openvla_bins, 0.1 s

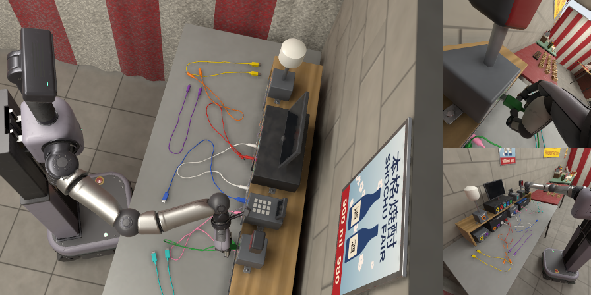R 28 344 1601, 23 44 87, -18 90 -41, 4, tips 13 27 90, 15 50 92, 5 38 52, -9 37 47. Base. Camera 1816, 7 -42 -91

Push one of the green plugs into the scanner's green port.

126 128 128 128 128 128 0 128 128 128 128 128 128 128 128 128 128 128 128 128 128 128
